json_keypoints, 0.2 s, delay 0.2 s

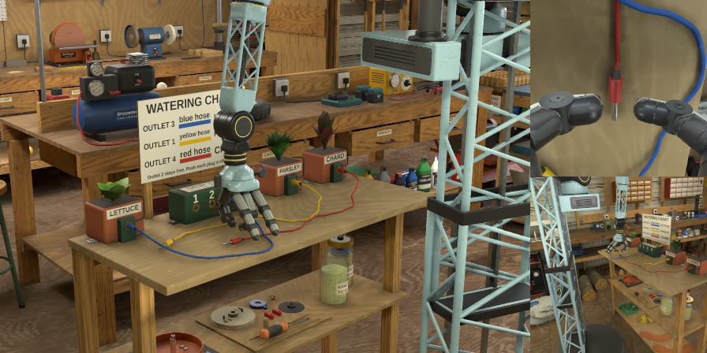R 359 483 45, -5 -1 -100, -97 -22 5, 25, tips 0 -25 157, 30 125 157, 0 23 160, -30 124 157. Base. Camera -1470 1230 735, 88 -40 -27, -41 -91 0
{"arm": {"points": [364.8, 483.3, 165.0, 381.0, 487.5, 44.0, 336.9, 477.6, 46.2], "thumb": [0.0, -25.5, 157.3], "index": [30.3, 124.9, 156.6], "middle": [0.0, 23.1, 159.8], "ring": [-30.3, 124.3, 156.8]}, "base": [0.0, 0.0, 0.000]}

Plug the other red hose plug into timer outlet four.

{"arm": {"points": [366.0, 482.4, 127.9, 382.3, 486.7, 7.0, 337.9, 476.4, 9.2], "thumb": [0.0, -26.1, 157.5], "index": [30.3, 125.0, 156.8], "middle": [0.0, 23.4, 159.8], "ring": [-30.3, 123.6, 157.5]}}
